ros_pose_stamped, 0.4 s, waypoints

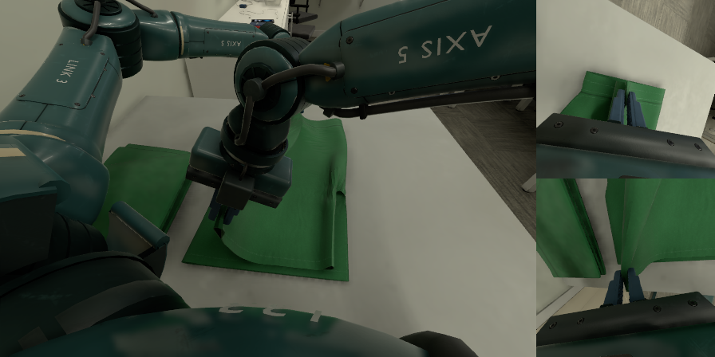R 227 219 900, -19 32 -93, 45 -81 -37, 11. L 645 327 844, 45 -12 -89, 45 -82 34, 7. Base. Head 35 45. Camera 96 47 1176, 58 41 -71, 57 -82 0
right_pose: {position: {x: 0.2274, y: 0.2195, z: 0.8999}, orientation: {x: -0.951, y: -0.245, z: 0.051, w: 0.182}}
right_gripper: {position: 0.0106}
left_pose: {position: {x: 0.6448, y: 0.3267, z: 0.8439}, orientation: {x: 0.932, y: 0.271, z: 0.205, w: 0.124}}
left_gripper: {position: 0.0067}
base: {forward: 0.0000, left: 0.0000, turn_left: 0.000}
head: {pan: 0.609, tilt: 0.785}

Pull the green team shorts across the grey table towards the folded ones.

right_pose: {position: {x: 0.2195, y: 0.2314, z: 0.8638}, orientation: {x: -0.951, y: -0.246, z: 0.050, w: 0.182}}
right_gripper: {position: 0.0067}
left_pose: {position: {x: 0.6416, y: 0.3328, z: 0.8319}, orientation: {x: 0.928, y: 0.274, z: 0.210, w: 0.142}}
left_gripper: {position: 0.0072}
base: {forward: 0.0001, left: -0.0002, turn_left: 0.000}
